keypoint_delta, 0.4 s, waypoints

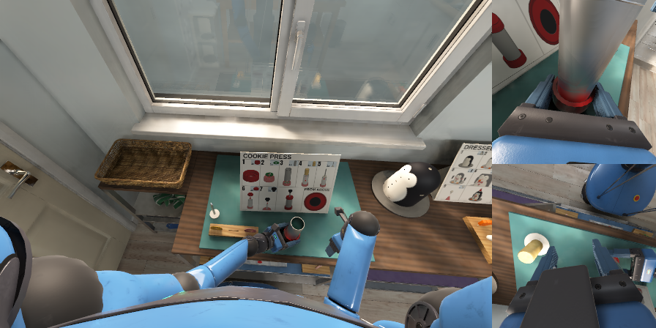R 341 786 183, 3 100 -6, -94 1 -35, 68. L 204 902 273, 86 37 34, 36 0 -93, 70. Base. Camera 932, 0 81 58, 100 0 0

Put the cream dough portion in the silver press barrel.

R595530586526488472544488436 L500500501497500508505500489 B500500500
